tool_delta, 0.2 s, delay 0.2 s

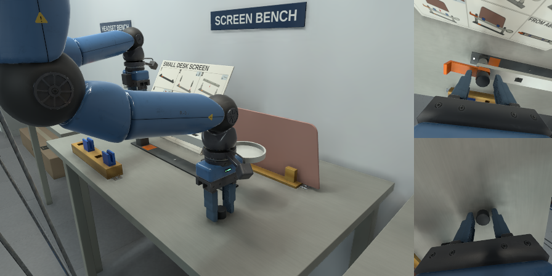R 21 372 566, 0 100 0, -76 0 -65, 39. L -248 233 1024, 0 100 0, 69 0 -72, 50. Base. Camera 387, -1 33 94, 100 2 0

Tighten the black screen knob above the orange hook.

R500500497500500499478 L500500500 B500500500
